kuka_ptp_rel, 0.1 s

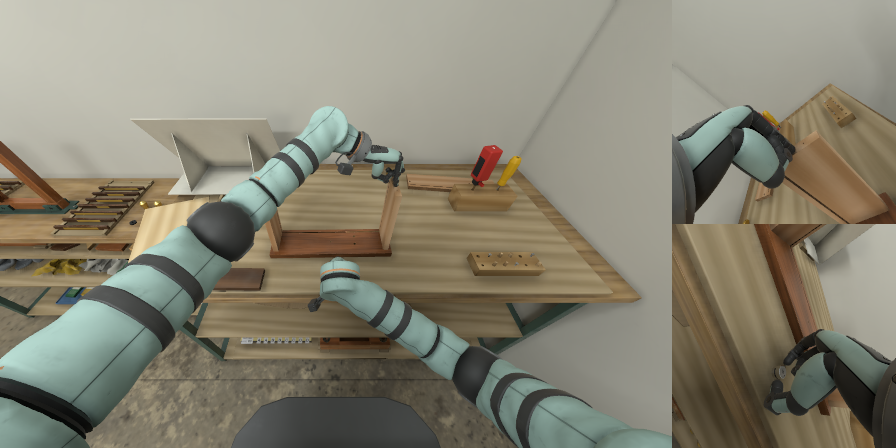R joints 33 9 -47 100 28 -113 71, 445 -23 16, 8 -30 -95, 97 26 0, 15, tips 14 20 91, 14 59 92, 5 36 63. L joints 82 6 -31 40 110 -76 -25, 576 -141 243, -3 -35 -94, -17 92 -34, 0, tips 18 -37 68, 14 -43 105, 5 -36 62. Torso joints 294. Base. Head 0 42. Camera 112 1 584, 69 0 -72, 0 -100 0

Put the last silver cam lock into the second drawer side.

R: PTP_REL {A1 0.03, A2 -0.09, A3 -0.06, A4 -0.15, A5 -0.08, A6 0.08, A7 0.02}
R: GRIP(14.8)
